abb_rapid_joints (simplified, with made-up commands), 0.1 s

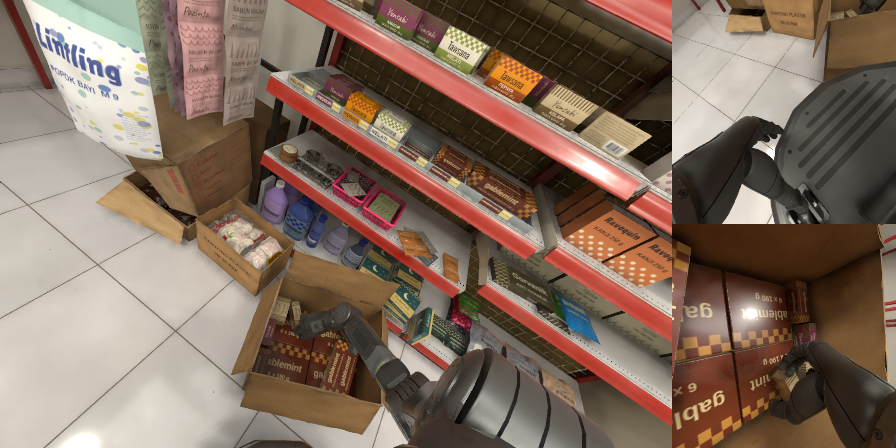R joints 13 21 16 62 63 -47 -133, 359 -449 168, 28 -38 -88, 28 91 -30, 43, tips 15 17 124, 24 77 125, 5 73 125, -10 40 66, -21 39 60. L joints -26 14 -14 122 9 -47 2, 170 131 304, -35 -13 -93, -91 28 31, 96, tips 15 12 123, 21 -106 124, 4 -106 125, -13 -107 122, -28 -104 102. Torso joints 26. Base. Head -48 29. Camera 287 -69 1048, 30 -65 -70, -66 -67 34
T_ROB_R: MoveAbsJ [12.7,21.5,16.1,62.1,63.0,-47.4,-132.8], v10, fine, tool0;
T_ROB_R: g_MoveTo 42.7;
T_ROB_R: Set_thumb [15.0,17.3,124.2];
T_ROB_R: Set_index [23.6,76.6,125.3];
T_ROB_R: Set_middle [5.5,73.3,124.6];
T_ROB_R: Set_ring [-9.7,40.2,66.4];
T_ROB_R: Set_little [-21.1,39.3,59.7];
T_ROB_L: MoveAbsJ [-25.9,14.0,-14.0,121.6,9.5,-47.2,2.4], v10, fine, tool0;
T_ROB_L: g_MoveTo 96.0;
T_ROB_L: Set_thumb [15.1,12.0,123.1];
T_ROB_L: Set_index [21.1,-105.7,124.2];
T_ROB_L: Set_middle [4.0,-106.2,125.3];
T_ROB_L: Set_ring [-12.5,-106.9,121.6];
T_ROB_L: Set_little [-28.1,-104.4,102.2];
Set_torso [26.2];
Set_base [0.0,0.0,0.0];
Set_head [-48.1,28.5];

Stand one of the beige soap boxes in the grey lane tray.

T_ROB_R: MoveAbsJ [11.9,22.4,16.8,64.8,64.3,-50.2,-129.6], v150, fine, tool0;
T_ROB_R: g_MoveTo 44.3;
T_ROB_R: Set_thumb [15.0,17.4,124.2];
T_ROB_R: Set_index [23.6,75.5,125.3];
T_ROB_R: Set_middle [6.2,75.8,124.8];
T_ROB_R: Set_ring [-9.7,40.3,66.6];
T_ROB_R: Set_little [-20.9,39.3,59.7];
T_ROB_L: MoveAbsJ [-25.9,14.0,-14.0,121.5,9.5,-47.2,2.4], v10, fine, tool0;
Set_base [0.1,0.2,0.0];
